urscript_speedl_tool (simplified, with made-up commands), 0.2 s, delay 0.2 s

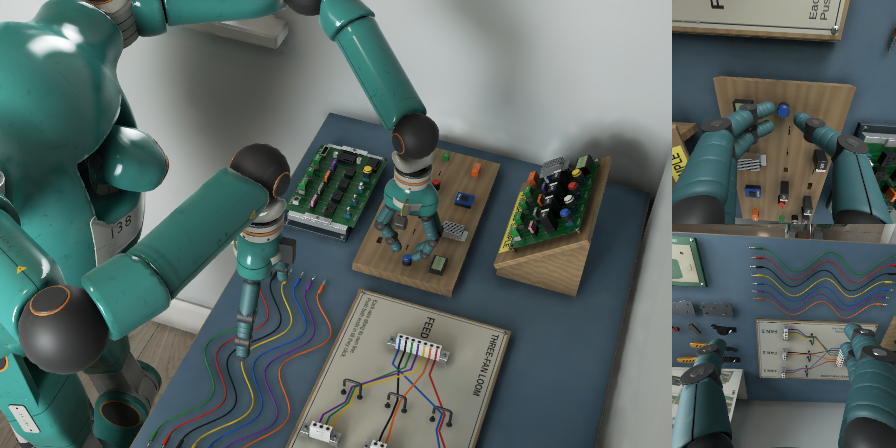R -49 1096 1016, 0 100 0, 24 0 97, 126, tips 0 -75 146, 12 74 147, -12 74 147. L 184 1303 1360, 4 100 -1, -94 4 33, 21, tips 0 19 145, 12 -18 147, -12 -19 146. Base. Camera 1357, 3 68 73, 100 -5 0

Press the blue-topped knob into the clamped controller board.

right: speedl(in_tool([0.000, 0.000, 0.000, 0.00, 0.00, 0.00]), a=5)
right: rq_move(0)
right: set_thumb([0.000, 0.000, 0.000])
right: set_index([0.000, 0.000, 0.000])
right: set_middle([0.000, 0.000, 0.000])
left: speedl(in_tool([0.000, 0.002, 0.059, 0.00, 0.00, 0.00]), a=5)
left: rq_move(213)
left: set_thumb([0.000, 0.000, 0.000])
left: set_index([0.000, 0.000, 0.000])
left: set_middle([0.000, 0.000, 0.000])
set_base([0.000, 0.000, 0.00])
